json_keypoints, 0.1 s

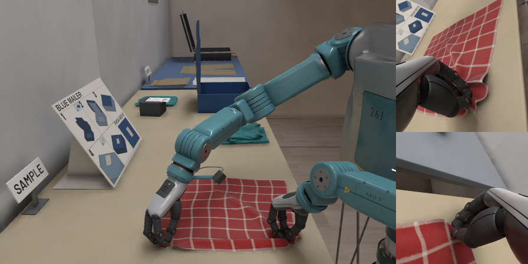R 646 -90 15, 1 1 -100, 91 42 1, 0, tips 18 43 123, 24 56 125, 5 58 125. L 379 -9 14, 0 -1 -100, -34 94 -1, 0, tips 16 -44 122, 23 -54 124, 4 -54 123. Base. Camera 758 550 503, -27 -90 -34, -95 30 -2
{"right": {"points": [644.9, -91.1, 134.7, 636.7, -94.6, 14.6, 654.8, -86.2, 14.8], "thumb": [18.5, 42.6, 122.8], "index": [24.1, 56.5, 125.2], "middle": [4.8, 57.7, 125.1]}, "left": {"points": [379.0, -8.0, 133.6, 375.9, 0.6, 13.6, 382.6, -18.2, 13.7], "thumb": [15.9, -43.7, 121.8], "index": [23.1, -53.7, 124.1], "middle": [4.2, -53.7, 123.4]}, "base": [0.0, 0.0, 0.000]}

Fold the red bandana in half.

{"right": {"points": [644.8, -91.0, 132.7, 636.4, -94.7, 12.6, 654.5, -86.3, 12.8], "thumb": [19.2, 65.8, 111.4], "index": [20.3, 38.9, 117.6], "middle": [4.5, 49.5, 121.2]}, "left": {"points": [378.7, -7.6, 129.4, 375.2, 1.7, 9.4, 382.0, -17.1, 9.4], "thumb": [19.1, -66.2, 110.9], "index": [20.1, -38.1, 117.1], "middle": [4.3, -47.7, 120.4]}, "base": [0.0, -0.1, 0.000]}
